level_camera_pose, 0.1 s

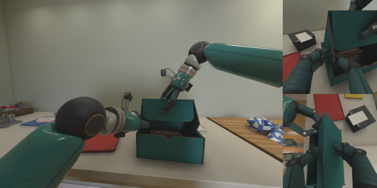R 85 87 375, -50 85 15, 10 -12 99, 38, tips 0 -35 145, 12 18 145, -12 21 146. L -3 142 351, 40 37 84, 89 3 -45, 0, tips 0 8 145, 12 -10 147, -12 -8 146. Base. Camera 256, 0 9 100, 100 0 0
R521522344450585515510488599038t500500500i500500500m500500500 L499536338540537584589503455000t500500500i500500500m500500500 B500500500

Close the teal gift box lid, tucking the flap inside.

R521522344450585515510489599020t500510498i500496499m500492498 L499536338541537583589503455000t500490495i500508497m500501499
